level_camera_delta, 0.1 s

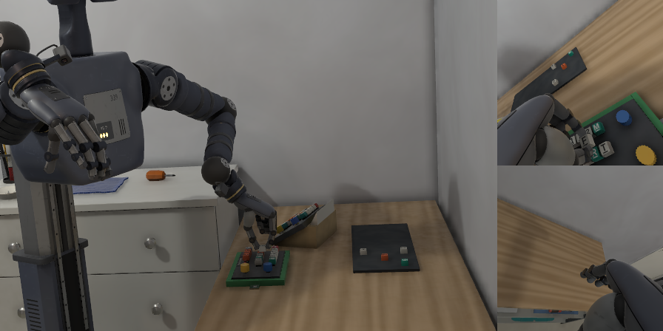R -286 233 1178, 0 100 0, 85 0 -52, 96, tips 15 -12 123, 21 106 124, 4 106 125, -13 107 122, -28 104 102. L -8 604 1883, 0 100 0, -100 0 3, 5, tips 15 -32 124, 16 -59 125, 7 -44 69, -10 -41 62, -22 -39 56. Base. Camera 675, -2 21 98, 100 7 0

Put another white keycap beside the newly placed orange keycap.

R500500500 L461504507500506501495t500495499i501504499m500500500r500500500l500500500 B500500500
